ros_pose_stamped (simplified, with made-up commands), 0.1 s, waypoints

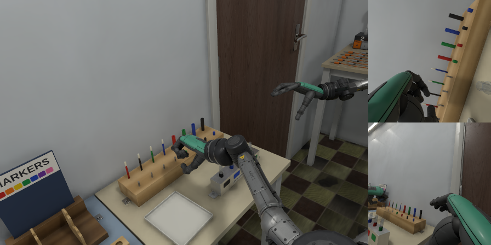R 488 -127 141, 31 79 -53, 69 19 70, 96, tips 15 -12 123, 21 106 124, 4 106 125, -13 107 122, -28 104 102. L 594 322 112, 53 46 -71, -84 40 -38, 9, tips 17 -29 106, 18 -63 108, 6 -43 74, -10 -40 66, -22 -39 59. Base. Camera 114 709 610, 64 -57 -51, -70 -70 -10
right_pose: {position: {x: 0.4883, y: -0.1270, z: 0.1409}, orientation: {x: -0.413, y: -0.770, z: -0.483, w: 0.058}}
right_gripper: {position: 0.0960}
right_thumb: {thumb_x: 0.0150, thumb_y: -0.0121, thumb_z: 0.1231}
right_index: {index_x: 0.0211, index_y: 0.1057, index_z: 0.1242}
right_middle: {middle_x: 0.0040, middle_y: 0.1064, middle_z: 0.1253}
right_ring: {ring_x: -0.0125, ring_y: 0.1067, ring_z: 0.1216}
right_little: {little_x: -0.0281, little_y: 0.1044, little_z: 0.1022}
left_pose: {position: {x: 0.5938, y: 0.3222, z: 0.1115}, orientation: {x: -0.549, y: 0.744, z: 0.028, w: 0.379}}
left_gripper: {position: 0.0092}
left_thumb: {thumb_x: 0.0169, thumb_y: -0.0285, thumb_z: 0.1065}
left_index: {index_x: 0.0178, index_y: -0.0625, index_z: 0.1078}
left_middle: {middle_x: 0.0060, middle_y: -0.0430, middle_z: 0.0737}
left_ring: {ring_x: -0.0096, ring_y: -0.0405, ring_z: 0.0660}
left_little: {little_x: -0.0216, little_y: -0.0388, little_z: 0.0592}
base: {forward: 0.0000, left: 0.0000, turn_left: 0.000}

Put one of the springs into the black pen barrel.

right_pose: {position: {x: 0.4884, y: -0.1270, z: 0.1411}, orientation: {x: -0.416, y: -0.771, z: -0.480, w: 0.058}}
right_thumb: {thumb_x: 0.0149, thumb_y: -0.0120, thumb_z: 0.1231}
right_index: {index_x: 0.0211, index_y: 0.1056, index_z: 0.1243}
right_ring: {ring_x: -0.0126, ring_y: 0.1067, ring_z: 0.1216}
left_pose: {position: {x: 0.6245, y: 0.3649, z: 0.1022}, orientation: {x: -0.667, y: 0.703, z: 0.002, w: 0.246}}
left_gripper: {position: 0.0081}
left_thumb: {thumb_x: 0.0172, thumb_y: -0.0299, thumb_z: 0.1065}
left_index: {index_x: 0.0176, index_y: -0.0624, index_z: 0.1079}
left_middle: {middle_x: 0.0060, middle_y: -0.0428, middle_z: 0.0742}
left_ring: {ring_x: -0.0096, ring_y: -0.0406, ring_z: 0.0665}
left_little: {little_x: -0.0214, little_y: -0.0385, little_z: 0.0592}
base: {forward: -0.0001, left: 0.0000, turn_left: 0.000}
